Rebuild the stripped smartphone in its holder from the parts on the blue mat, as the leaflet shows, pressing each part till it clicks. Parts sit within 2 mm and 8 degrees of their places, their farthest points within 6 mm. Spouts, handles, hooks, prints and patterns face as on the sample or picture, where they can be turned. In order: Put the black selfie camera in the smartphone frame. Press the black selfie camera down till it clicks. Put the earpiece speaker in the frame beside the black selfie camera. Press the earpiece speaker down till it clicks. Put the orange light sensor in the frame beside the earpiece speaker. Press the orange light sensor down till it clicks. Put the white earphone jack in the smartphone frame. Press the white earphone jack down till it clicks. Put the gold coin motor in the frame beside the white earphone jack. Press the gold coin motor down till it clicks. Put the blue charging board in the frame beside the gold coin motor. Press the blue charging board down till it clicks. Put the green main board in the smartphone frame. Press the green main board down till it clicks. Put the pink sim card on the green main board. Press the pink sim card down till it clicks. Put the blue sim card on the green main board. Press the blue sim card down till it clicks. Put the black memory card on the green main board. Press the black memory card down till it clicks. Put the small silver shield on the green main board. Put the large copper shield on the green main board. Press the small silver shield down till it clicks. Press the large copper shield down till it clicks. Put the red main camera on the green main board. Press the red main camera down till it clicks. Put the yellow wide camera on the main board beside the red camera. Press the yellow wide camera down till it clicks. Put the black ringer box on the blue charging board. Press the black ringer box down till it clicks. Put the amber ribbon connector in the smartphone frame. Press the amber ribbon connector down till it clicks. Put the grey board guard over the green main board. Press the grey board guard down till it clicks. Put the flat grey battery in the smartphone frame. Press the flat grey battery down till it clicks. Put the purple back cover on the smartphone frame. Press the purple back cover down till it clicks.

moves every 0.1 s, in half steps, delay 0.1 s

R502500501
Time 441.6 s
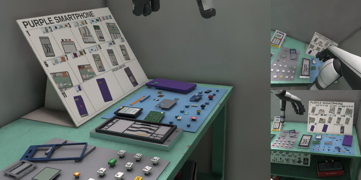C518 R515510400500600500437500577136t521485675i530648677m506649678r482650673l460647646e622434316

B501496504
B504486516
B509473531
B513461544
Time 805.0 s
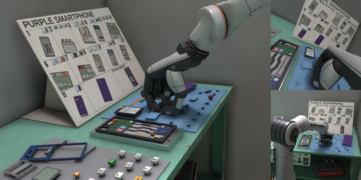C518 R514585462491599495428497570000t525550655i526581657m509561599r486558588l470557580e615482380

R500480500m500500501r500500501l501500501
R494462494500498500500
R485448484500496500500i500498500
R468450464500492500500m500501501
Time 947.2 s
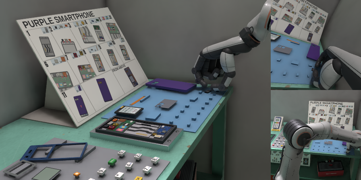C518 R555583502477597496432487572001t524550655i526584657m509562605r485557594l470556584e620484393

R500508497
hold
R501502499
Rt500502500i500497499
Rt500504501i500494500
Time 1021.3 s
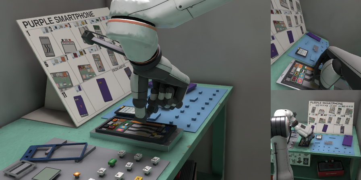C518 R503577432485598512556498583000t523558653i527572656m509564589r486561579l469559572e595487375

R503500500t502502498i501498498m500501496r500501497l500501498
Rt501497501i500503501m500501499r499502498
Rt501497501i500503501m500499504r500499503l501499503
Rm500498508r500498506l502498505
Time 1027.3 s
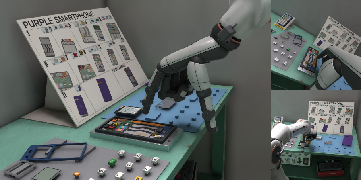C518 R520572424488599496417492555102t521482675i522650676m508561605r486557594l469557582e641483359

Rt500505502
Ri500496501l501499501
hold
hold
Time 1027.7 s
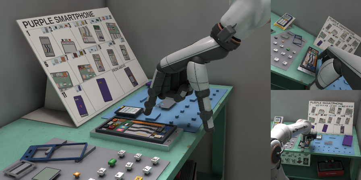C518 R520572424488599496417492555092t521488676i522642678m508561605r486557594l470556585e641483359

R500504497t500496499i500508498
R497512494
R499518493
R500520494
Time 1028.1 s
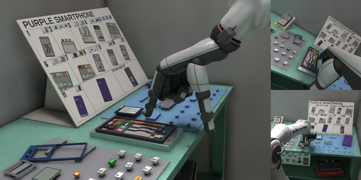C518 R519574423488599496417492555097t521485675i522645677m508561605r486557594l470555585e641482360

R500516497
R500512500
R500512500
R501512501500500497500
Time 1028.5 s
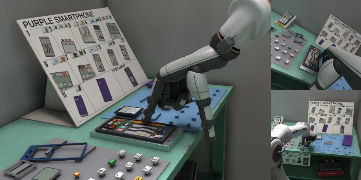C518 R519577422488599496417492555098t521484675i522646677m508561605r486557594l470555585e640482360

R504516499499500496500i499502499
R504524499496500493500
R506536497493500490500
R506544497493502487500
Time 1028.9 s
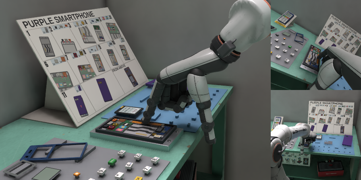C518 R519578422488599497417492555100t521484675i522649676m508561605r486557594l470555585e640482361

R506544497492502486500
hold
R504542499
R504540499i499498501
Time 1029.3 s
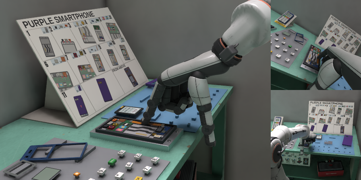C518 R519579422486599498417489555100t521484675i522650676m508561605r486557594l470555585e641482360

R504538499
R503530500i499497501
R501516501i499495501
R499496501489500483500i499494502
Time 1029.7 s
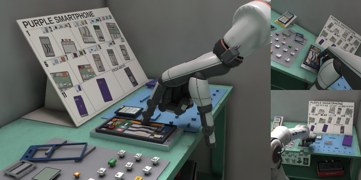C518 R519579422487599498417490555101t521484675i522652675m508561605r486557594l470555585e641482360

R499478501490500487500t500504501i499493502
R501468504494500494500i500493502
R501466507500502503500
R503478509
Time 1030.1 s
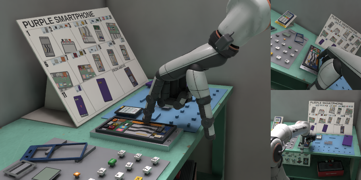C518 R519574422489599495417494555093t522488676i521644677m508561605r486557594l470555585e641483360

R504492510500500500500i500501500
hold
hold
hold
